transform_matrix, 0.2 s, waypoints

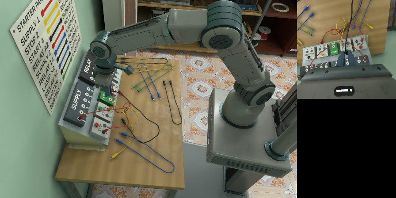R 602 102 1021, 2 -1 -100, -1 100 -1, 10. Base. Camera 366 653 1692, 9 -63 -77, -98 -20 6
matrix: -1.000 -0.014 0.023 0.602 -0.014 1.000 -0.007 0.102 -0.023 -0.007 -1.000 1.021; gripper: 0.010
base: 0.000 0.000 0.000

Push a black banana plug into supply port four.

matrix: -0.994 -0.101 -0.039 0.653 -0.101 0.995 -0.011 0.097 0.040 -0.007 -0.999 1.017; gripper: 0.000
